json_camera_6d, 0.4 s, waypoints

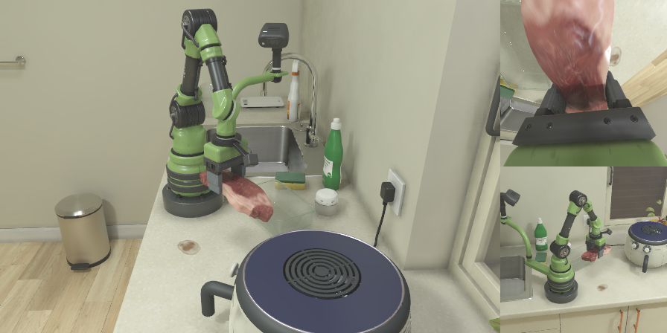R -55 37 971, -1 91 42, -71 29 -64, 60. Camera 611, 0 -91 -42
{"arm": {"position": [-0.055, 0.037, 0.971], "rotation": [0.707, 0.309, -0.636, -0.707, 0.290, -0.645], "gripper": 0.060}}

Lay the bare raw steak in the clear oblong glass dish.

{"arm": {"position": [0.024, 0.005, 1.040], "rotation": [0.552, 0.358, -0.753, -0.834, 0.236, -0.499], "gripper": 0.056}}
